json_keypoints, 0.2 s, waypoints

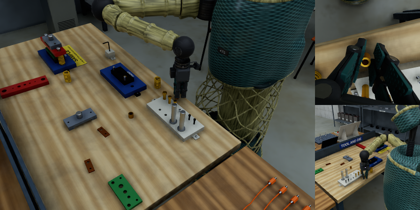R 453 -19 856, 0 0 -100, 57 82 0, 17. Base. Camera 1162 624 1632, -50 -56 -67, -75 66 1
{"arm": {"points": [452.9, -18.8, 976.0, 442.7, -33.6, 855.9, 463.6, -3.6, 856.0]}, "base": [0.0, 0.0, 0.000]}

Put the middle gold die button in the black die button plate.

{"arm": {"points": [458.1, -28.0, 1006.2, 452.1, -36.0, 886.2, 464.2, -20.1, 886.2]}}
